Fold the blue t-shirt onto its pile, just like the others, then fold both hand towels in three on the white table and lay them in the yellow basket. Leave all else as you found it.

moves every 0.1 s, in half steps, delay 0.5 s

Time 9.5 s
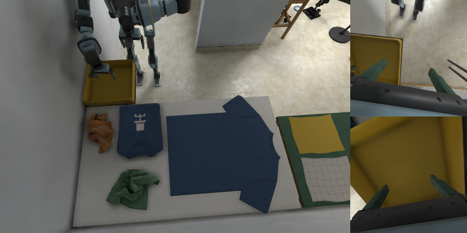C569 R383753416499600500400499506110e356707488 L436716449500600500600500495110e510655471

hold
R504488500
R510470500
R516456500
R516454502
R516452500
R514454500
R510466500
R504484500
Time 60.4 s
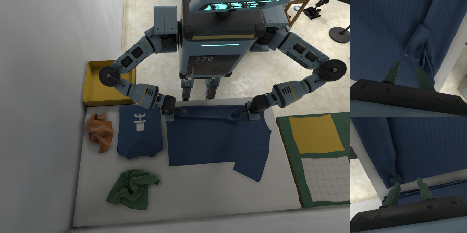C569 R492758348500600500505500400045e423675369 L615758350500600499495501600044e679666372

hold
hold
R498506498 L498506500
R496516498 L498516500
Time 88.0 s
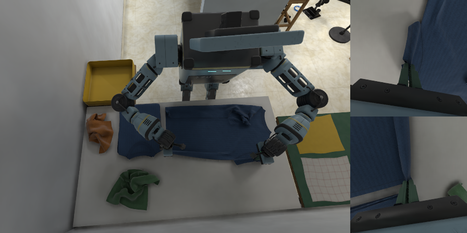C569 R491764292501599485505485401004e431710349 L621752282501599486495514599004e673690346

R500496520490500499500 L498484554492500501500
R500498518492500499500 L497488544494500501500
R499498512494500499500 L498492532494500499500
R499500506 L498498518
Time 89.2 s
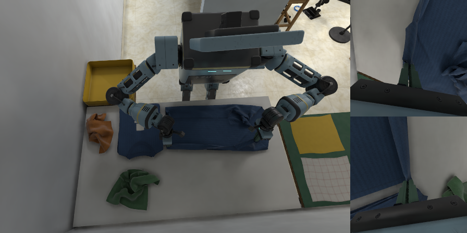C569 R491760301502595470505469405004e424708358 L620743306502595470495530595004e685687361

R501500494 L501500494 B497500500
R499500492 L501500492 B496500500
R499500488 L501500490e497492494 B494500500
R500500484 L500500484 B492500500
R502500482 L500498480 B491500500
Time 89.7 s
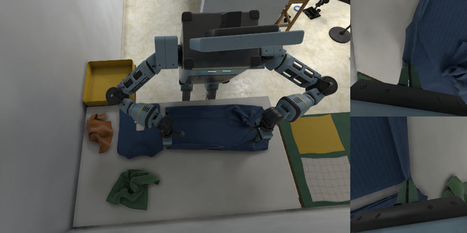C569 R491760301502595470505470405004e424708358 L620743306502595470495530595004e685687361

R500498480 L500500480 B490500500
R501500476 L501500476 B488500500
R501500474 L501500474 B487500501
R501500474 L501500474 B486501501
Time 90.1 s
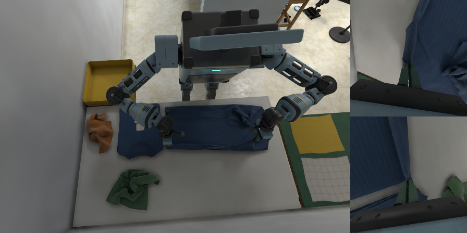C569 R491760301502595470505470405004e424709358 L620743306502595470495530595004e685687362

R499500470 L501500472 B485501500
R502500468 L502500468 B485500500
R502498468 L500500466 B484500500
R500500468 L498500466 B484500500
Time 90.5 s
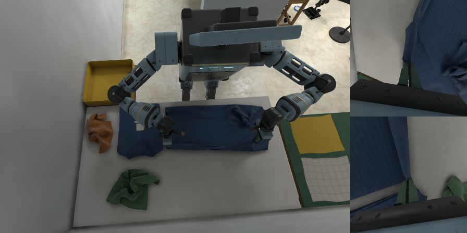C569 R491760301502595470505470405004e426709361 L620743306502595470495530595004e683687364

R500500468 L500500466 B484500500
R502500466 L502498466 B483500501
R500500466 L502500466 B483500501
R500500468 L500500468 B484500500
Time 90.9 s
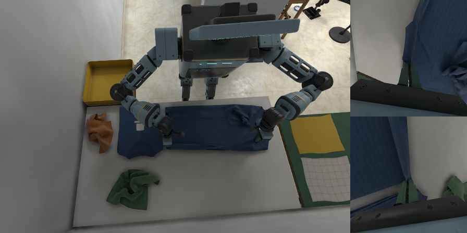C569 R491760301502595470505470405004e428710364 L620743306502595470495530595004e681687367

R501500470 L499500470 B485500500
R501500470 L499500470 B485501500
R501500470 L501500470 B486501500
R501500474498500502500 L503500474 B487500500
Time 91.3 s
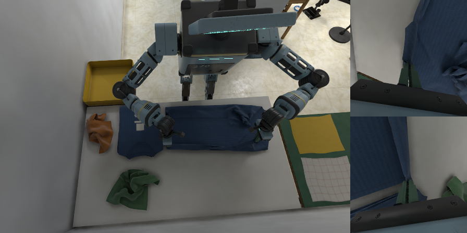C569 R491761301502595470506470405004e432711368 L620743306502595470495530595004e677687372

R501500476 L501500476 B488500500
R499500478e509492489 L499500478 B489500500
R500500480e507492489 L500500480 B490500500
R502500484 L502500484 B492500501
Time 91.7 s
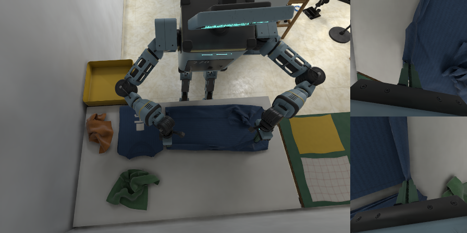C569 R491760301502595470505470405004e435711371 L620743306502595470495530595004e674688375

R501502490 L501502488 B494500500
R499498490 L499498490 B496500500
R499502494 L499500494 B497500500
L500500496
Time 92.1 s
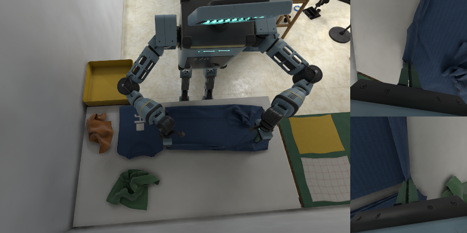C569 R491760301502595469506469405004e437710374 L619742306502595470495530595004e671688378

L500500498
hold
hold
hold
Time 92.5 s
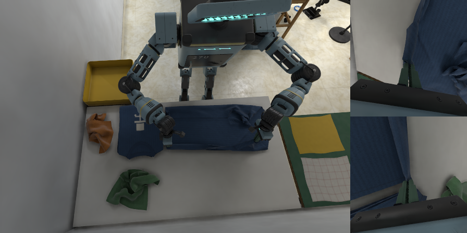C569 R491760301502595469506469405004e438710375 L620742306502595470495530595004e671688379

hold
R500500500
hold
hold
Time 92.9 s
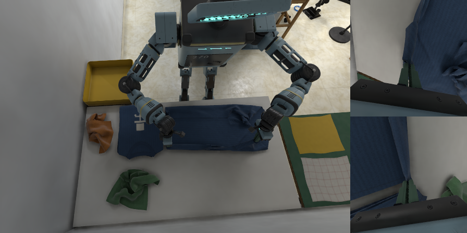C569 R491760301502595469506469405004e438710375 L620743306502595470495530595004e670688379

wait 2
R500500504498500500500 L499502510498500500500
R499500508496500500500 L497504522494500499500
R499500512492500499500 L498508534492500499500
R500500514490500499500 L499510542490500501500
R500502516488500499500 L499512546490500501500
R498502518488502501500 L499514546490500499500
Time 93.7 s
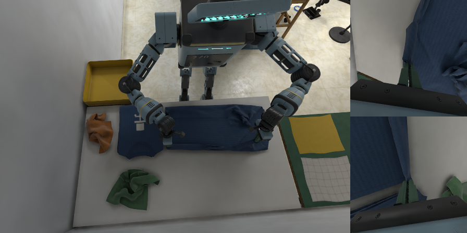C569 R491760301502595469506469405004e438710375 L620743306502595470495530595004e670688379

R500502516490502499500 L497514544490500499500
R500504516490500499500 L497516546490500501500
R500504516490500499500 L497516544488500501500
R498504516490500499500 L497516544488500499500
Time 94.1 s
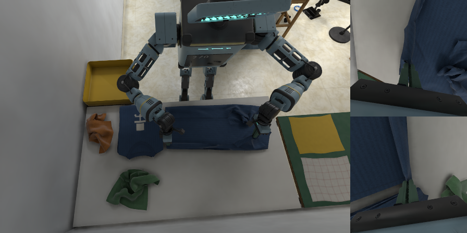C569 R491761304502593462505462408004e434711379 L619745315502593463495537593004e676689386

R498504514490500499500 L497516544490500499500
R500506514490500501500 L499520542490500499500
R498508516490500501500 L499522542490500499500
R498508516490500499500 L497522542490500501500
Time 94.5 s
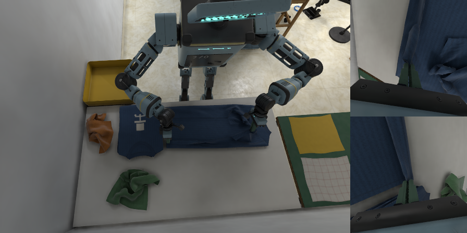C569 R491761307502590456505456410004e432711382 L619748323502590456495544590004e680691390

R500508516490500499500 L497524542490500501500
R500508514490500499500 L497524540490500499500e510510521
R499508510492500499500 L498520532492500499500
R499506508494500499500 L499514522
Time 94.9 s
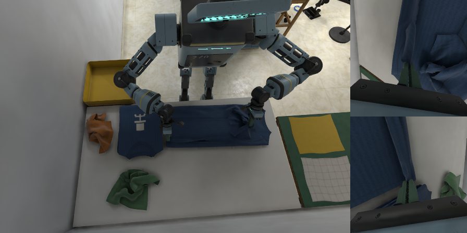C569 R491762310502586449505449414004e429712386 L618751333503586449496551586004e683694396

L501510512498500500500
R500502500498500500500 L500502504
R500500500
hold
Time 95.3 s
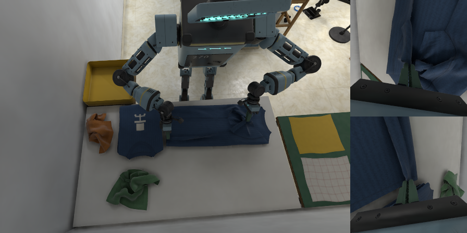C569 R490764314503582443504443418004e427713390 L618756341503582443496557582004e685697402

hold
hold
hold
hold
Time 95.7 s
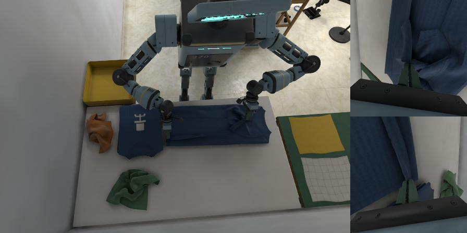C569 R490765314503581441504441419004e426714391 L617758344503581441496559581004e686698403

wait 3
R500502500498500500500 L500506504
R500504502496500502500 L501512510
R499506506494500501500 L500518516
R501508508492500499500 L500522520
R501510508490500499500 L499526524500502500500
R501510506490500499500 L499526524
R500506504492500499500 L498520518e500504502
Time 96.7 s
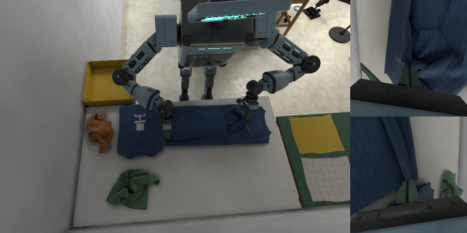C569 R490765314503580440504440420004e426714392 L617759344503581441496559581004e686698404

R500504504 L499514512e498498496
R500504502498500502500 L499508506
hold
hold
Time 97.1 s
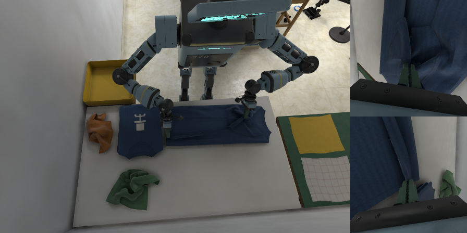C569 R491767316504576435504435424004e425716394 L617764349503581441496559581004e686701406

hold
hold
hold
hold
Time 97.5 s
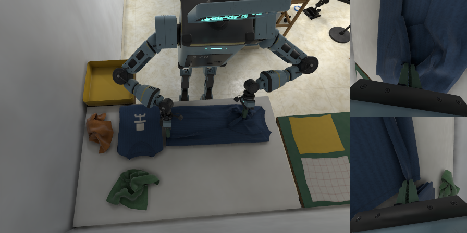C569 R490768317503575433504433426004e425716395 L617766351503581441496559581004e686701406

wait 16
R500500500500500500517 L500500500500500500516
hold
hold
hold
hold
hold
hold
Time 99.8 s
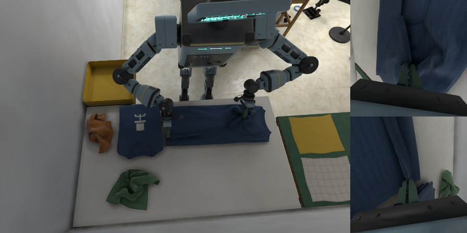C569 R490768316503575433504433426018e425716395 L617766351503581441496559581020e686701406

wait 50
R500496516504500498500 L498496514506500501500
R498490534510500499500 L499490530512500501500
R497482546516502500500 L500480538518498500500
R498478550520506498500 L498476538524498501500
R499476544525512495500 L499474528522500501500
R498474536527520491500 L498472516518500500500
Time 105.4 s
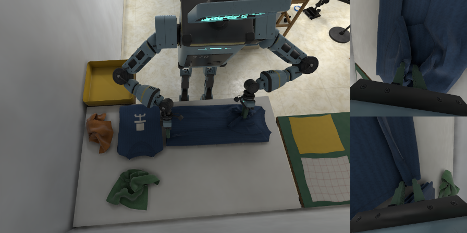C569 R490768317503575434504434425021e425716395 L617766351503581442496558581020e686701406

R499470530527522491500 L497472512518500500500
R499468526527522491500 L495472509518500502500
R499468522527522491500 L495472507516500502500
R502466518525522491500 L495474505514500500500
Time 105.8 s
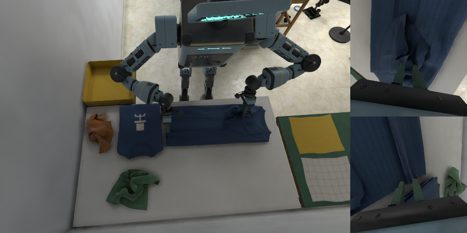C569 R490763328502584446499446416021e422712396 L617761359502589455495545589020e687697406

R503470512521518492500 L496480504512500499500
R501478506515514496500 L496484502510500501500
R500488502508508499500 L498492502506500501500
Re498492496
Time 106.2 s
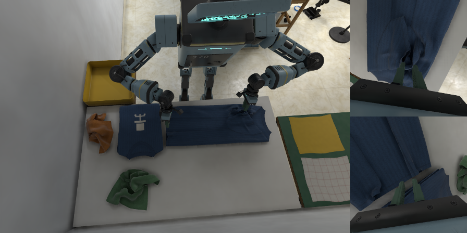C569 R490756334501593463481464409021e423710393 L616755361501594467495533594020e687693404

hold
hold
R500500500 L500498500
R500484498498500500500e502496504 L500484498498500500500e499502508
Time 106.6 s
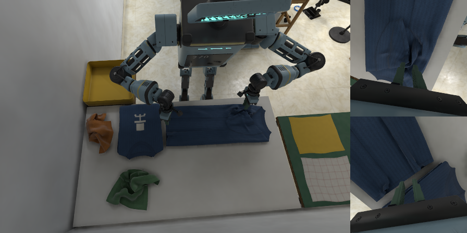C569 R490752335501596473470475408021e424709390 L615752362501596474495526596020e687692402

R500462496e507484511 L500464496e496500518
R500446496496500500500e510468515 L500450496498500500500e493490525
R500444498e510460517 L500446498498500500500e491482527
R500450500e512462518 L500450500e489482527
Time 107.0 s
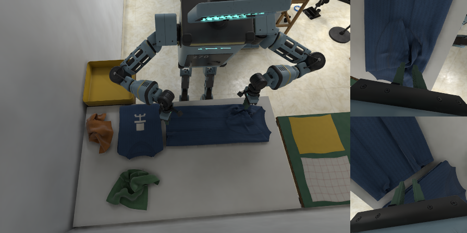C569 R490751335501597474470475408021e424708389 L615751362501597474495526596020e687691402

R500462502e514466520 L500462502e487482527
R500482504502500500500e514472522 L500480504502500500500e487488529
R499506506504500500500e512492516 L500502504504500500500e490506521
R502514504504500500500e507506507 L500510504504500500500e493514509
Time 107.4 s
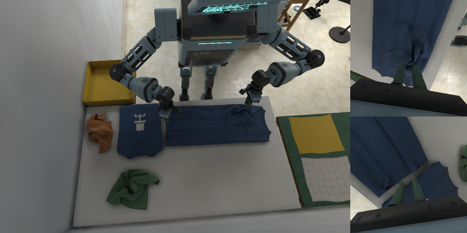C569 R490740335501596472470473408021e426702392 L615741361501596472495528596020e685689406

hold
hold
hold
B500499499
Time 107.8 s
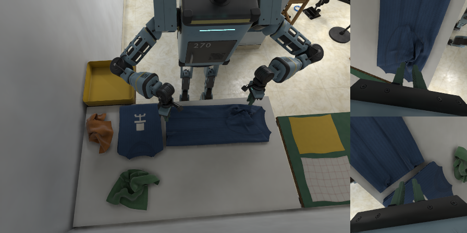C569 R490735335501596472470474408021e428697395 L615735362502596473495527596020e683687411

B503495490
B507488475
B511480458
B514473445
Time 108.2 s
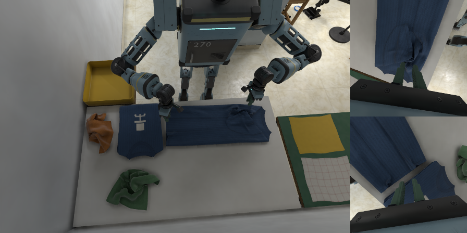C569 R490737336501597474470475408021e429698396 L615737362501597474495526596020e682688412

B515469437
B515469436
B514471441
B512476451
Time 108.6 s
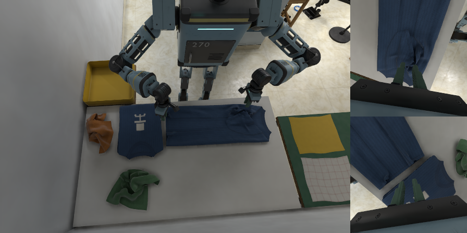C569 R482736337499596474466475409021e425698398 L608737357500597474499526597020e679688406

B508484466
B504493484
hold
hold
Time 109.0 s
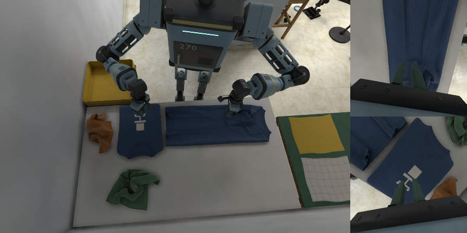C569 R449737344495596474450475417021e406698415 L577737341496597475517526595020e657688378

hold
hold
hold
hold
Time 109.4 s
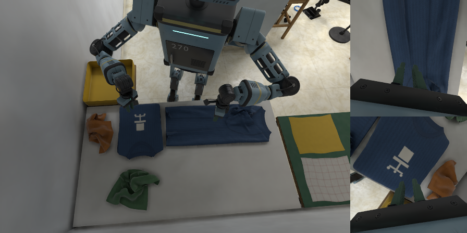C569 R434737350493596475443475422021e396698427 L561737336494597475525526593020e641688362

hold
R515502505502504500520 L488500492502506500520
R533504510504510497500 L474502483504514497500
R552506514505516495500 L458504474505522495500
